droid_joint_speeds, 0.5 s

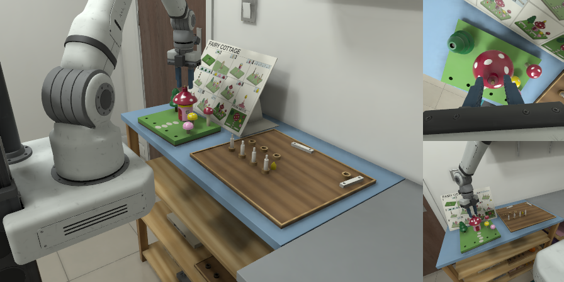R joints -37 39 92 0 49 5, 527 358 961, 0 0 -100, 54 -84 0, 34. Torso joints 537. Base. Camera -125 -709 1342, 53 73 -44, 81 -58 1

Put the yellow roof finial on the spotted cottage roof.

[0.24, -0.20, 0.27, 0.00, -0.07, 0.00, 0.69, 0.000, 0.000, 0.000, 0.000]
